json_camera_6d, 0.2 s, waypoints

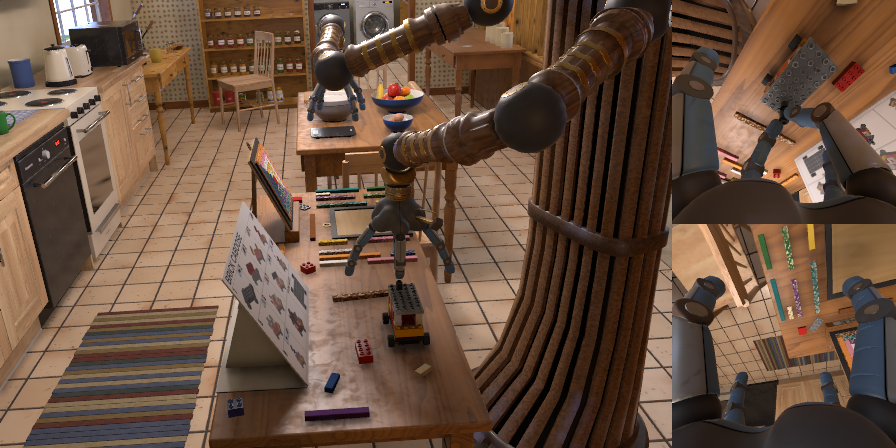R 4 -396 2262, 4 92 39, -83 25 -50, 195, tips 0 -110 179, 109 0 179, 0 109 179, -109 0 179. L 147 104 1494, 5 92 39, -4 39 -92, 10, tips 0 14 179, 116 0 177, 0 -16 178, -116 0 177. Base. Camera 1598, -4 -92 -39
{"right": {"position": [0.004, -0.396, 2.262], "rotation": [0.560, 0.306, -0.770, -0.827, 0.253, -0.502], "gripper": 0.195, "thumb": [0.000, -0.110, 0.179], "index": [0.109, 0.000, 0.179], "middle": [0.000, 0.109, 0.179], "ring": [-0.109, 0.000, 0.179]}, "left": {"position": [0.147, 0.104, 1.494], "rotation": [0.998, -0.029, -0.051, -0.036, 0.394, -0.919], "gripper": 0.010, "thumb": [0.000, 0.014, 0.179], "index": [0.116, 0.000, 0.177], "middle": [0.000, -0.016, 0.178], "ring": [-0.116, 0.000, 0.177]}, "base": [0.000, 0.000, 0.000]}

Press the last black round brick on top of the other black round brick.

{"right": {"position": [0.004, -0.396, 2.262], "rotation": [0.560, 0.305, -0.770, -0.827, 0.253, -0.501], "gripper": 0.195, "thumb": [0.000, -0.110, 0.179], "index": [0.109, 0.000, 0.179], "middle": [0.000, 0.109, 0.179], "ring": [-0.109, 0.000, 0.179]}, "left": {"position": [0.148, 0.104, 1.496], "rotation": [0.998, -0.030, -0.052, -0.036, 0.394, -0.918], "gripper": 0.000, "thumb": [0.000, 0.004, 0.173], "index": [0.116, 0.000, 0.177], "middle": [0.000, -0.002, 0.171], "ring": [-0.117, 0.000, 0.177]}, "base": [0.000, 0.000, 0.000]}
